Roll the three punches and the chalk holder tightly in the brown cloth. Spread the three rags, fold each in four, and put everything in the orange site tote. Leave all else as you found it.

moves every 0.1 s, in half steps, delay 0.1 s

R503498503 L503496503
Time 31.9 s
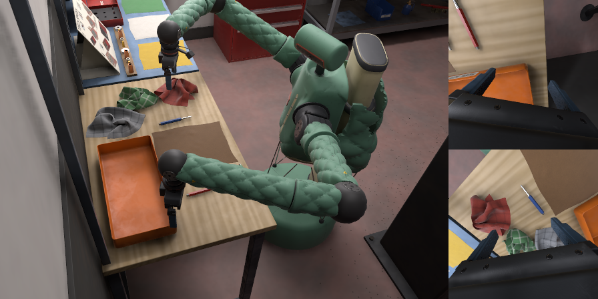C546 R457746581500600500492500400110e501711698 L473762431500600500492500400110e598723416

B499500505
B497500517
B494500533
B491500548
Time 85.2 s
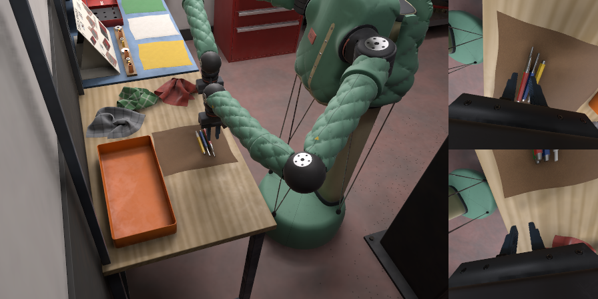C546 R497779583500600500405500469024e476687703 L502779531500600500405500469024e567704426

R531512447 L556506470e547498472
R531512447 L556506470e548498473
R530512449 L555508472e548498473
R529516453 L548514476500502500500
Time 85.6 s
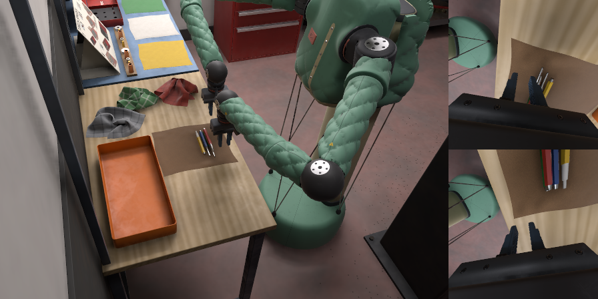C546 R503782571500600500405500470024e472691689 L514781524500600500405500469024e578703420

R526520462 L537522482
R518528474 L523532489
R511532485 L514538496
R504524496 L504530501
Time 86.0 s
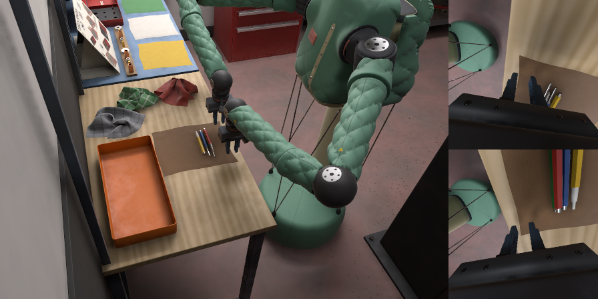C546 R507787563500600500405500470024e470695678 L521787520500600500405500470024e586705416

R503514500 L500516503
R501504501 L502506504
L503500503
hold
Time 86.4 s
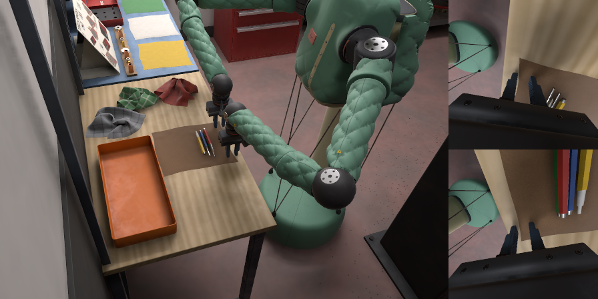C546 R508790563500600500405500469024e470698677 L521790520500600500405500470024e586707416

hold
hold
hold
R500498506
L499496504
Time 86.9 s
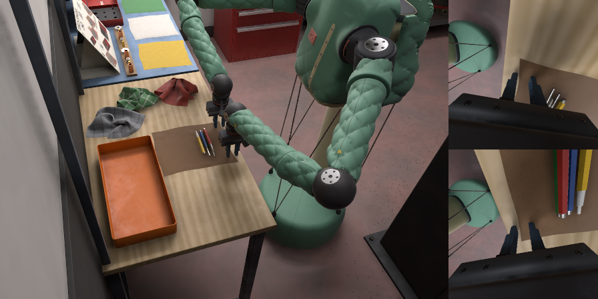C546 R508790563500600500405500469024e470698677 L521790520500600500405500470024e586707416

R500498506
hold
hold
hold
R501500501 L503502503
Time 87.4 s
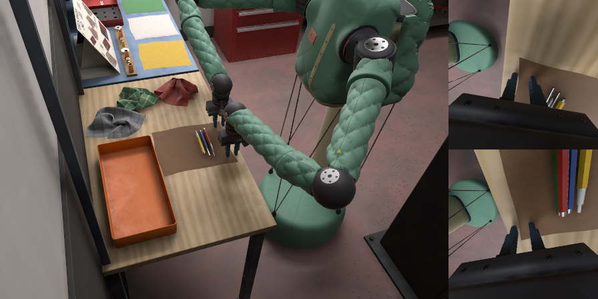C546 R507790563500600500405500469024e470698678 L521790520500600500405500470024e586707416

R500506500 L503508503501498499500
R500508500 L500510503
R499506501 L500506503
R499506501
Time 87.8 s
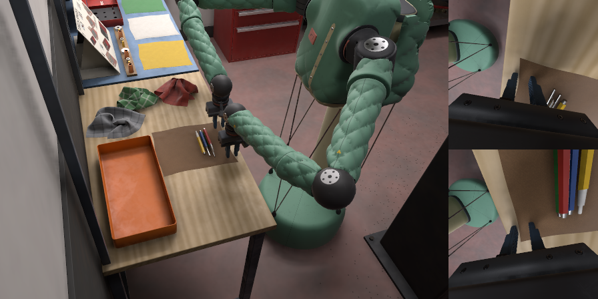C546 R507791563500600500405500470024e470699677 L521791520500600501405500469024e586708417

R500504503 L501502501
hold
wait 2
R500502503500500500490 L501502501500500500476
R500502503500500500490
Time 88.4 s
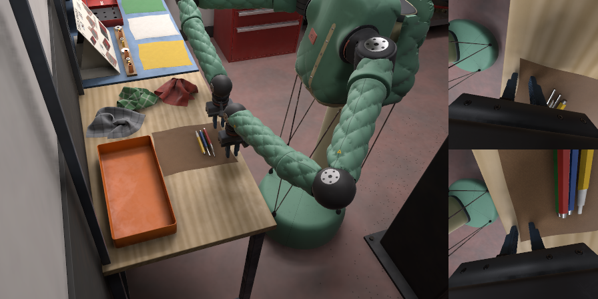C546 R507791563500600500405500469023e470699677 L521791520500600501405500469024e586708417

R501502501499500499476 L501500501
hold
hold
hold
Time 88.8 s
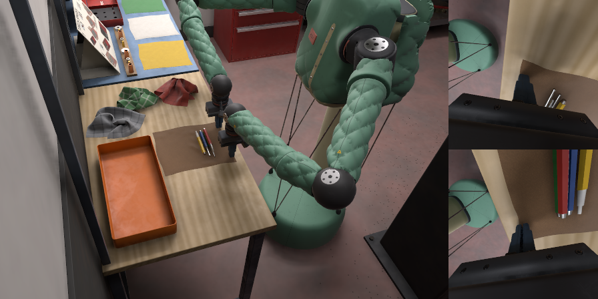C546 R507791563500600500405500469000e470699678 L520791520500600501405500469000e586708417

R502500504
hold
hold
R501502501
hold
hold
L503502503
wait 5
R503490503 L501490501
R503482503 L501482501
